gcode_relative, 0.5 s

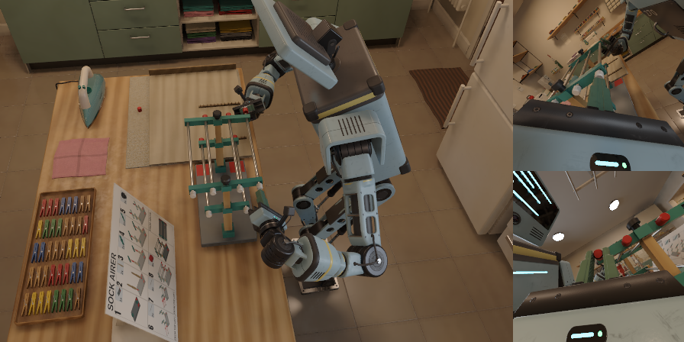R 354 -42 263, 20 75 63, 94 3 -34, 17. L 348 339 268, 10 -99 -7, -65 -2 -76, 0. Base. Camera 477 1202 1384, -9 -65 -76, -99 11 2

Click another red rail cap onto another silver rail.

T1 G91 G1 X0.2 Y1.5 Z0.6 A0.0 B0.0 C0.0 S0.0
T2 G91 G1 X0.8 Y-7.7 Z0.2
